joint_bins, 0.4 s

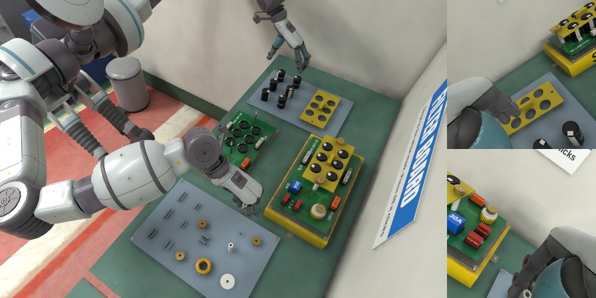R joints 126 40 -79 95 58 -78 55, 894 -135 944, 4 -1 -100, 100 0 4, 0, tips 21 47 152, 34 65 154, 8 69 154. L joints 19 110 19 108 90 -50 31, 721 487 974, 0 -1 -100, -100 0 0, 119, tips 21 14 152, 30 -130 154, 6 -130 154. Torso joints 268. Base. Camera 1031 -477 1721, -31 50 -81, 84 54 2

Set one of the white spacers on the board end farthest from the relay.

136 107 128 136 130 106 151 1 128 128 128 128 128 128 128 128 128 128 128 128 128 128 128 128 255 128 128 128 128 128 128 128 128 128 128 128 128 128
